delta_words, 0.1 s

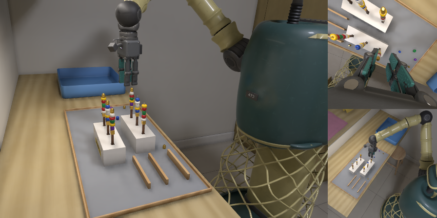R -117 277 951, 0 100 0, -55 0 84, 32. Camera 499, 2 38 93, 100 -6 0

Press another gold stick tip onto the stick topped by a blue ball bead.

R left 10 down 2 away 42 cw 2
